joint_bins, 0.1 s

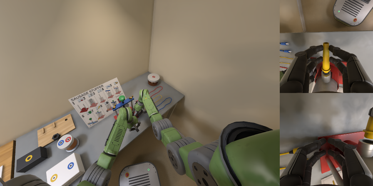R joints -7 20 22 46 160 117 32, 538 -59 29, -16 32 -94, -42 84 35, 3, tips 19 -7 145, 18 11 147, -18 11 146, -18 -8 145. L joints -30 -20 49 77 147 119 106, 413 -29 83, 9 -19 -98, -41 89 -21, 10, tips 19 11 146, 18 -14 146, -18 -15 147, -18 15 146. Torso joints 839. Base. Camera 106 -15 825, 65 -12 -75, -18 -98 0

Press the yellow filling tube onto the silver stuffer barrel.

128 128 128 128 128 128 128 36 128 128 128 128 128 128 128 128 128 128 127 128 129 129 128 127 128 128 127 0 128 128 128 128 128 128 128 128 128 128 128 128 128 128 128 128
